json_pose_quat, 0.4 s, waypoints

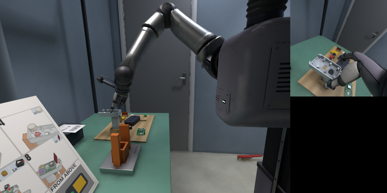R 497 -242 147, 43 -1 -90, -3 -100 0, 74, tips 13 -4 104, 20 83 105, 5 83 106, -9 34 55. Base. Camera 260 361 329, 15 -97 -21, -99 -15 -4
{"arm": {"position": [0.497, -0.242, 0.147], "rotation": [0.003, 0.976, -0.015, 0.218], "gripper": 0.074, "thumb": [0.013, -0.004, 0.104], "index": [0.020, 0.083, 0.105], "middle": [0.005, 0.083, 0.106], "ring": [-0.009, 0.034, 0.055]}, "base": [0.000, 0.000, 0.000]}

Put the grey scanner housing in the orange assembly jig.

{"arm": {"position": [0.512, -0.247, 0.122], "rotation": [0.000, 0.977, -0.012, 0.214], "index": [0.020, 0.083, 0.106], "ring": [-0.009, 0.034, 0.056]}}
